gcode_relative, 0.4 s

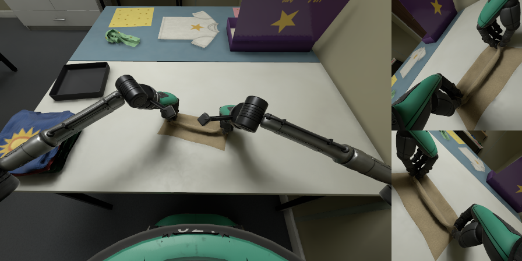R 436 -99 807, -7 -1 -100, 99 10 -7, 0, tips 15 42 123, 18 56 125, 4 55 125, -13 50 122, -28 52 109. L 486 92 808, -5 3 -100, -83 56 6, 0, tips 14 -45 122, 23 -53 126, 4 -53 125, -13 -47 121, -28 -49 109. Base. Head 0 51. Camera 121 0 1297, 54 0 -84, 0 -100 0

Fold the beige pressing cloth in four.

T1 G91 G1 X5.5 Y-1.3 Z11.6 A0.0 B-1.2 C0.0 S0.0
T2 G91 G1 X5.3 Y-1.4 Z11.3 A-0.7 B-1.2 C0.0 S0.6
